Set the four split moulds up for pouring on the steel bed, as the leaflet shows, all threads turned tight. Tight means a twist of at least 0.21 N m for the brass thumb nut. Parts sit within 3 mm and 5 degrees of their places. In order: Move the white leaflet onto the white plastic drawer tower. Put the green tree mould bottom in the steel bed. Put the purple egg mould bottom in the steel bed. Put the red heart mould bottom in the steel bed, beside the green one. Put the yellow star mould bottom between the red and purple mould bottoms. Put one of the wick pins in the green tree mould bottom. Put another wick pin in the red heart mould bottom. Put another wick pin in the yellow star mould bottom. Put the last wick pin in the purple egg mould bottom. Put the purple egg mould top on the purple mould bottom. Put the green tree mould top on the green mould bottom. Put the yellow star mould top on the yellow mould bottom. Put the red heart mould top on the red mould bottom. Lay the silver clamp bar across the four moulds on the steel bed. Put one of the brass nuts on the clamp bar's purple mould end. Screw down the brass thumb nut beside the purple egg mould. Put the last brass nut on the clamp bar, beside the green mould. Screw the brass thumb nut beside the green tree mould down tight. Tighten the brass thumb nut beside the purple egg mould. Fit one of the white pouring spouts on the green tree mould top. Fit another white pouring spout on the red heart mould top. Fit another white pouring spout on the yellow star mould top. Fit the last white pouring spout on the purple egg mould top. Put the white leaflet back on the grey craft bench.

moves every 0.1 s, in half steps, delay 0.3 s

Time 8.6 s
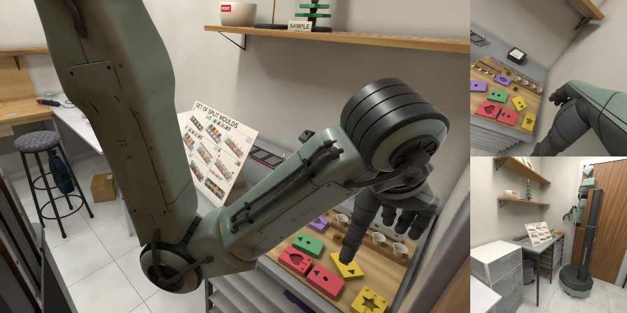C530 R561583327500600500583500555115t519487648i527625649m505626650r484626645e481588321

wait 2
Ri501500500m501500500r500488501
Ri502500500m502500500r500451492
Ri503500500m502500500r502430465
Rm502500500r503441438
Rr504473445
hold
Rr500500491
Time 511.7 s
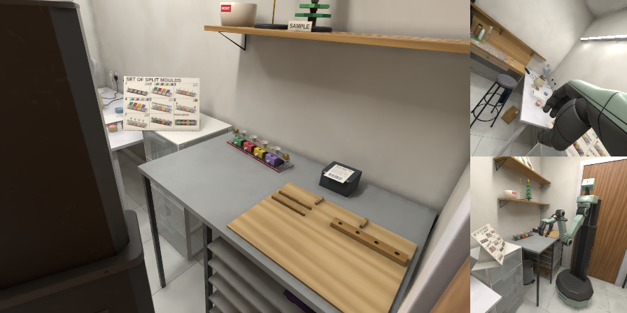C530 R345587493483592535459461583036t520528648i531584650m508584650r487548580e387622415

R501500501 B500500540
B500500536
B500500532
B500500527
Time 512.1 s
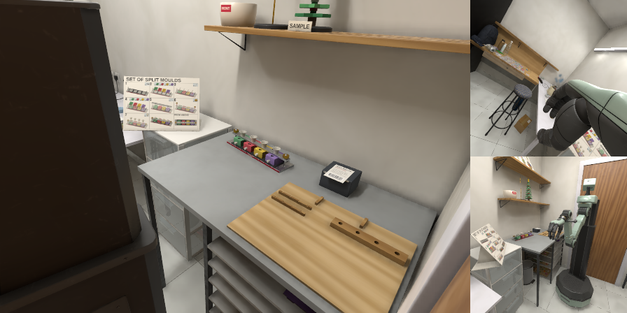C530 R323587480478592532447461576036t520528648i531584650m508584650r487548580e377623409

B500500522
B500500517
R504498502 B500500513
B500500508
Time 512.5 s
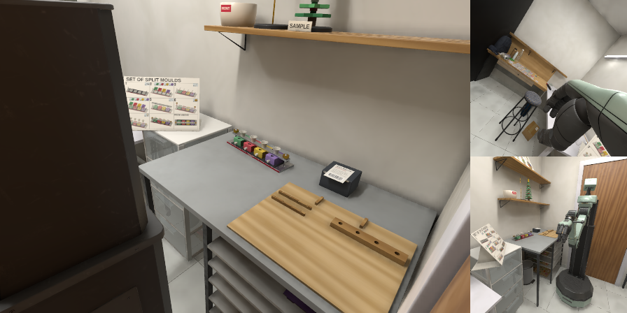C530 R310587470475592529440461570036t520528648i531584650m508584650r487548580e370623405

hold
R500500500 B504500500
B510500499
B516500499
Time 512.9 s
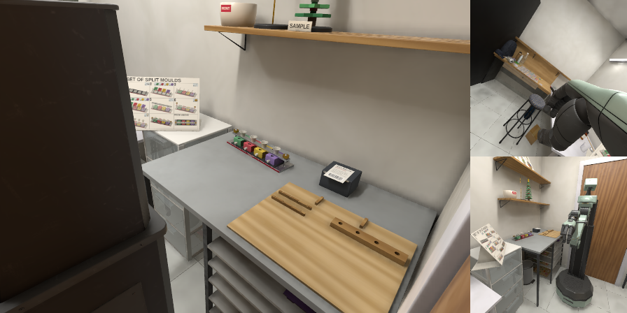C530 R305587466474592528437461568036t520528648i531584650m508584650r487548580e368622403

B522500500
B529500500
B535500500
B540500500
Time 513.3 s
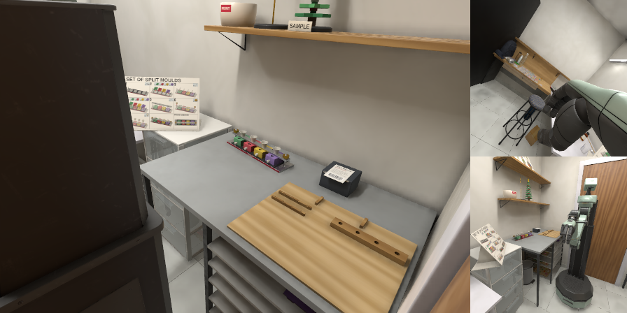C530 R303587468473592528437461567036t520528648i531584650m508584650r487548580e365622406

B545500500
B549500500
R498502501 B553500500
B557500500
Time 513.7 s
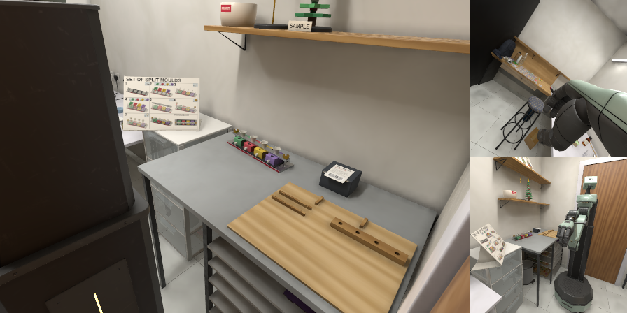C530 R293587479473592528437461567036t520528648i531584650m508584650r487548580e355622416

B560500500
B562500500
B563500500
B564500500
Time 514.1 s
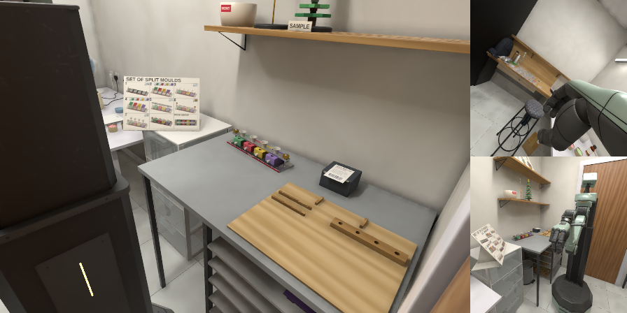C530 R277587496473592528437461567036t520528648i531584650m508584650r487548580e339622433

B565500500
B564500500
B563500501
B561500501
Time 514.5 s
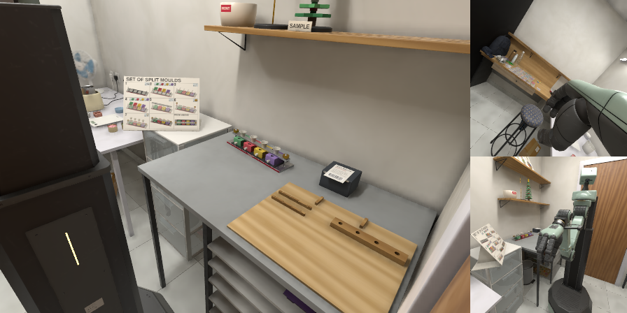C530 R258587517474592528437461567036t520528648i531584650m508584650r487548580e320622454

B559500500
B556500500
B552500500
B547500500
